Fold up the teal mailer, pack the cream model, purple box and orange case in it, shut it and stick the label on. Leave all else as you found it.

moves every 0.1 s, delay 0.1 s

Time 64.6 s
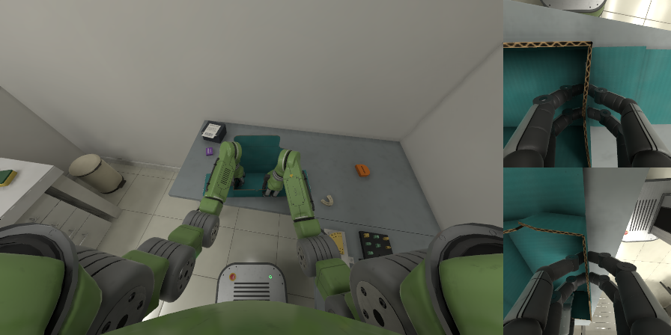C555 R516683342475597501498500400000t518494645i518506645m482507645r482495645e543632267 L475693360500600501400500503000t518503644i518489646m482493639r482506638e458635285 E500555

R500507499t500499500i500500501m500500501r500500501 Lt500485492
R500506499t500499500i500501500m500501500r500499500
R500504499t500499500i500501500m500501500r500499500
R500501500500501500500t500499499i500502499m500502499r500499499
R500498500t500495500i500507500m500506500r500494500
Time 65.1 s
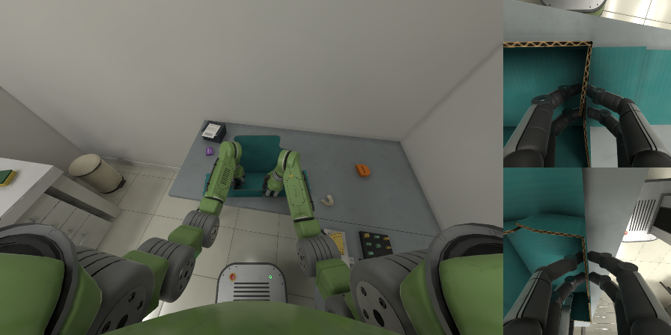C555 R516684342476597500497500400001t518491646i518508646m482509646r482492646e543632266 L475693360500600501400500503000t518501643i518487646m482493639r482506638e458635285 E500555

R500497499t500486500i500515500m500513500r500486500
R499494499t500482501i500518501m500517501r500481501
R499481500500498500500t500481501i500519501m500519501r500480501 L499503499
R501468501t500482501i500519501m500519501r500481501 L499501499
R513466504499503499500t500482500i500519500m500519500r500481500 L499499499
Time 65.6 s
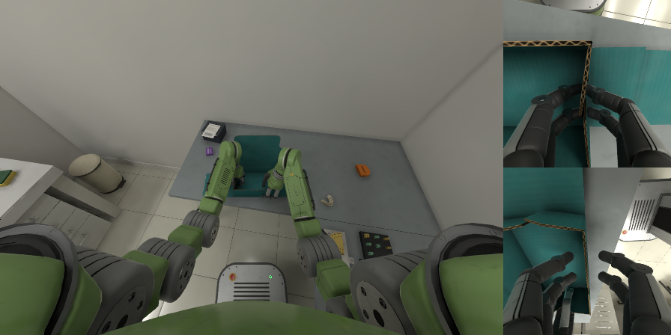C555 R516678341476597501498500400041t518470647i518528647m482528647r482472646e543631266 L475693360500600501400500503000t518501643i518487646m482492639r482506639e458634284 E500555

R526473506497511497500t500482500i500519500m500519500r500481500 L500497499
R539484508496519496500t500482500i500519500m500519500r500481500
R546494510495524495500t500482500i500519500m500519500r500481500
R550498511495527494500t500481500i500519500m500519500r500481500
R550499512495527494500t500481499i500519499m500519499r500481499
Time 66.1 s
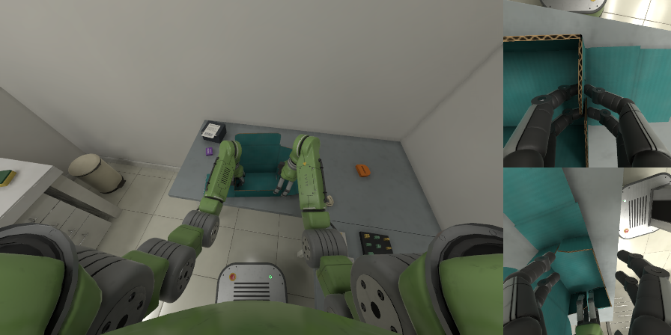C555 R533669346482598501470495405098t518442647i518556647m482556647r482444647e546626269 L475692359500600500400500503000t519500643i518487646m482493640r482506639e458634284 E500555

R550500512496527494500t500488499i500515499m500515499r500485499
R550501511496527494500t500494499
R549503511497527494500m500503500
R548506511499527494500t500499500
R547508511500528495500
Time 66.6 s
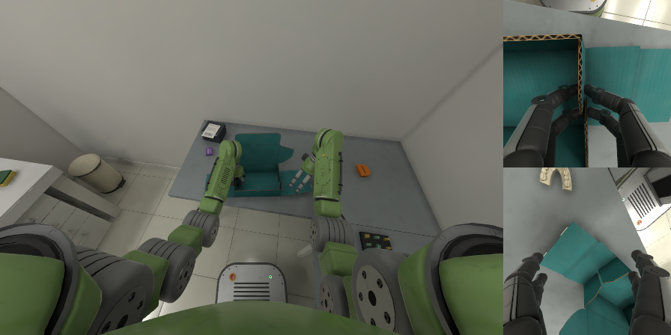C555 R560670352491600500427494432126t518426646i518574646m482574646r482426646e552624277 L475692359500600500400500503000t519500643i518487646m482493640r482506639e458634284 E500555

R548508510500528495500
R548508510500527494500
R547508511500527494500
R546509511500527494500
R544512510500526494500
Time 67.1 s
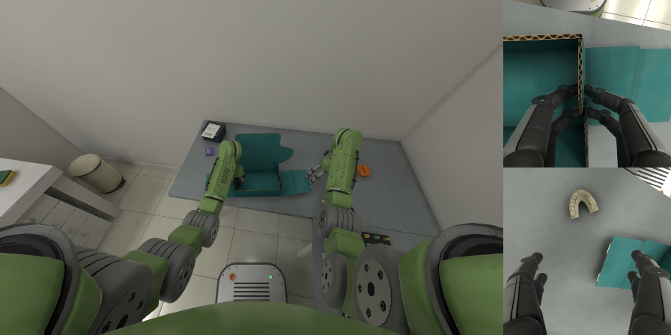C555 R586675358500600501403501476126t518426646i518574646m482574647r482426646e560624284 L475692359500600500400500503000t519500643i518487646m482493640r482506639e457634284 E500555

R529525507500518495500
R510535503501509496500
R489531500501503499500
R475516499501500503500
R470500499500499512500
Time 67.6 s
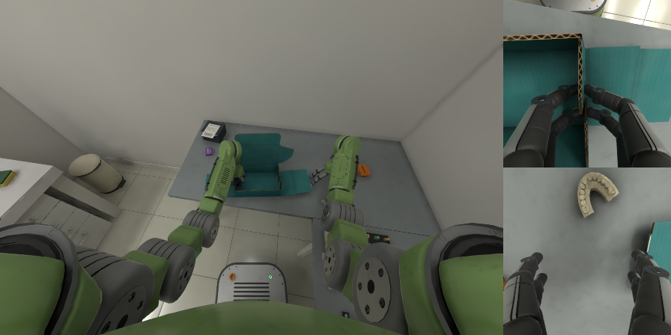C555 R593688361505600500400505499126t518426646i518574647m482574647r482426646e563626288 L475692359500600500400500503000t519500643i518487646m482493640r482506639e457634284 E500555

R472488499500500519500 L499499498
R473479499500500519500i500506498
R471477498500500514500i500510496m500506498 L502499499
R468477498i500513495m500508497
R468477498m500507497
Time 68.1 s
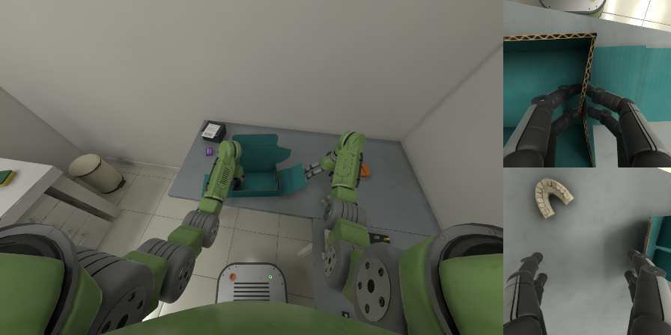C555 R579680361479598499402479498126t518426647i518571648m482572648r482426646e564624289 L475692359500600500400500503000t519500643i518486646m482493640r482507640e457634284 E500555

R468477498500500498500i500506498m500502499
R467480498500500497500m500499500e484494497 Le500500502
R466484499500500497500
R466487499500499497500i500501500
R466492499500499497500i500501500
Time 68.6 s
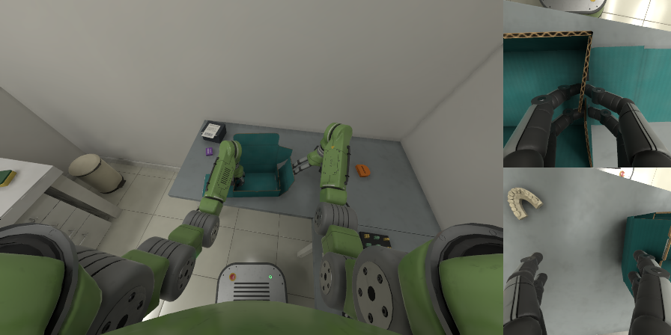C555 R562670360484599500401484498126t518426646i518577646m482574646r482426646e557623287 L475692359500600500400500503000t519500643i518486646m482493640r482507640e458635284 E500555

R469495498500500498500i500499500
R480497498
Ri500499500
hold
hold
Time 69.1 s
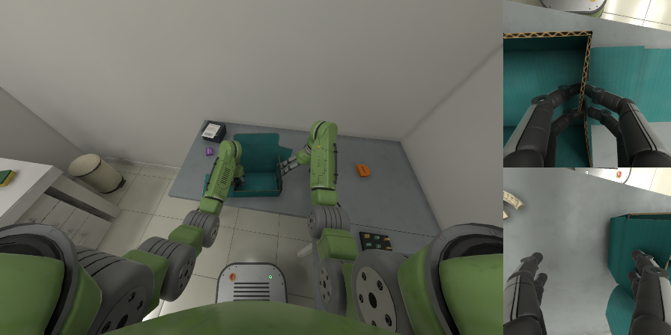C555 R552668360486599500401486498126t518426646i518574646m482574646r482426646e552623285 L475692359500600500400500503000t519500643i518486646m482493640r482507640e458635284 E500555

hold
hold
R489502501500500505500t500503500i500497500m500496500r500504500 L500501499
R478504502500499509500t500509500i500491500m500490500r500510500 L500502499
R473507501500499511500t500512500i500488500m500487500r500513500
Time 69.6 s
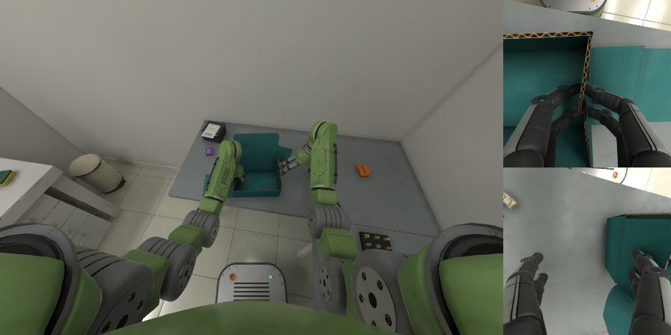C555 R549669361481598500402481498126t518428647i518572647m482572646r482428646e552624286 L475692359500600500400500503000t519500643i518486646m482493640r482507639e458635284 E500555

R473510499500500512500t500511500i500490499m500488500r500512500
R474514498499500512500t500508500i500490499m500488500r500512500
R476515498500500510500t500506500i500489500m500488500r500513500
R479514499500500507500t500505500i500489500m500488500r500513500
R483512499500500505500t500506500i500488500m500488500r500512500
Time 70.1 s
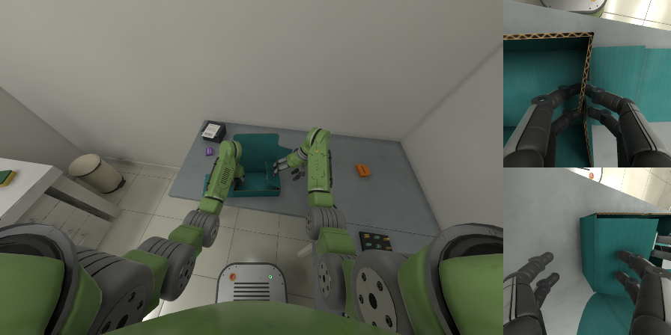C555 R536674361462593499407462497093t518443647i518552647m482552646r482448646e551627286 L475692359500600500400500503000t519500643i518486646m482493640r482507639e457635284 E500555

R487508499500500503500t500508500i500488500m500488500r500512500
R490503499t500509500i500490500m500495500r500510500
R492500499t500509500i500495500m500495500r500505500
R493499499t500509500i500496500m500496500r500504500
R494499499t500509500
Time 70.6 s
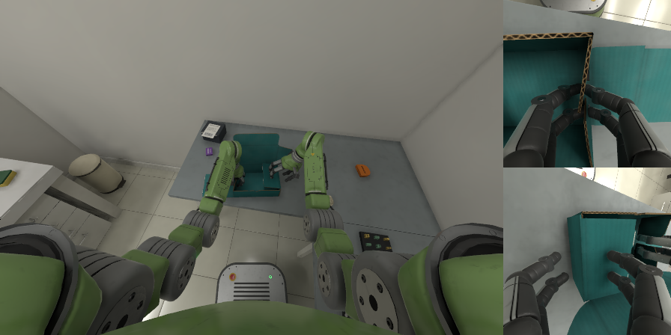C555 R530677361459591498409459497066t518455647i518537646m482540646r482462646e550629285 L475692359500600500400500503000t519500643i518486646m482493640r482507639e458635284 E500555

R494499499t500502500i500494500m500494500r500506500
R492501499t500511498i500481496m500480496r500520496
R490503499t500520495i500470491m500468491r500531491
R491505499500500499500t500503500i500506501m500504501r500495501
R493507499500500498500i500517503m500516503r500488502
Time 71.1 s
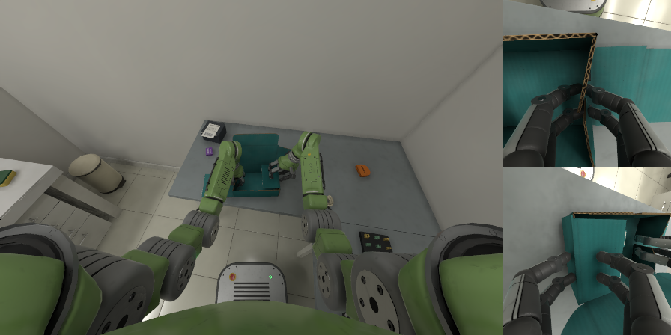C555 R526678360459591499409459497027t518473644i518516642m482517642r482475644e548630285 L475692359500600500400500503000t519500643i518486646m482493640r482507640e458635284 E500555

R494509498500500496500t500489502i500527505m500525505r500485502
R496512498500500493500t500495501i500513502m500518502r500490501
R497512499501500490500t500499500i500502500m500511501r500498500
R497511499501500490500i500497500r500502500
R498507499500500493500i500495500m500496500
